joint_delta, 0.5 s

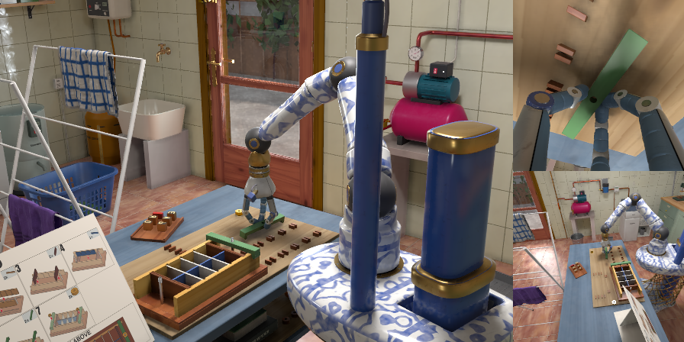R joints 40 45 48 108 -45 49 25, 505 -33 41, 0 -1 -100, 99 12 -1, 14, tips 0 -22 146, 6 9 142, -7 9 142. Torso joints 508. Base. Camera -812 1000 785, 75 -58 -33, -62 -78 -2

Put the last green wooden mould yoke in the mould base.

R512478518496524522483486t500519491i495486495m505487495
